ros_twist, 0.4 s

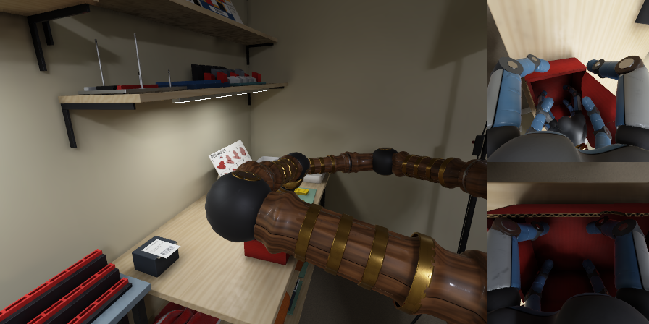R 790 -234 821, 1 1 -100, 51 86 1, 99, tips 0 -59 178, 59 0 179, 1 60 179, -60 0 179. L 742 -71 938, 42 -3 -91, 46 87 18, 99, tips 0 59 179, 59 0 178, 0 -59 179, -57 1 178. Base. Camera 270 629 1439, 60 -75 -29, -79 -61 -4

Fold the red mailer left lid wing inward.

right_twist: {linear: {x: 0.000, y: 0.000, z: 0.000}, angular: {x: 0.00, y: 0.00, z: 0.00}}
right_gripper: {position: 0.100}
right_thumb: {thumb_x: 0.000, thumb_y: 0.000, thumb_z: 0.000}
right_index: {index_x: 0.000, index_y: 0.000, index_z: 0.000}
right_middle: {middle_x: -0.002, middle_y: 0.001, middle_z: 0.000}
right_ring: {ring_x: 0.002, ring_y: 0.001, ring_z: 0.002}
left_twist: {linear: {x: 0.111, y: -0.023, z: -0.042}, angular: {x: 0.06, y: 0.01, z: 0.02}}
left_gripper: {position: 0.100}
left_thumb: {thumb_x: 0.000, thumb_y: 0.000, thumb_z: 0.000}
left_index: {index_x: 0.000, index_y: 0.000, index_z: 0.000}
left_middle: {middle_x: 0.000, middle_y: 0.000, middle_z: 0.000}
left_ring: {ring_x: -0.002, ring_y: -0.003, ring_z: 0.001}
cmd_vel: {linear: {x: 0.000, y: 0.000}, angular: {z: 0.000}}
